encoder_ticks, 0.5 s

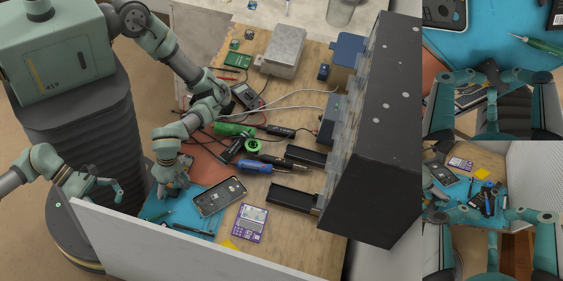R joints 69 35 -116 142 15 -91 -142, 411 -30 140, 71 50 -50, 50 -85 -15, 44, tips 0 -30 132, 26 15 133, -26 15 132. L joints 25 34 -49 126 91 -133 -116, 349 155 6, 7 -8 -99, 66 -74 11, 25, tips 0 23 132, 16 -11 131, -16 -11 131. Torso joints 376. Base. Camera 1015 -79 1259, -50 29 -82, 48 87 1
2836,2452,730,3664,2219,1017,431,44,0,-30,132,26,15,133,-26,15,132,2331,2437,1493,3486,3087,536,723,25,0,23,132,16,-11,131,-16,-11,131,376,0,0,2048

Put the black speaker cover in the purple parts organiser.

2836,2452,730,3664,2218,1018,431,44,0,-29,133,26,15,133,-26,14,133,2332,2438,1491,3486,3089,534,725,28,0,22,132,19,-11,132,-19,-11,132,376,0,0,2048
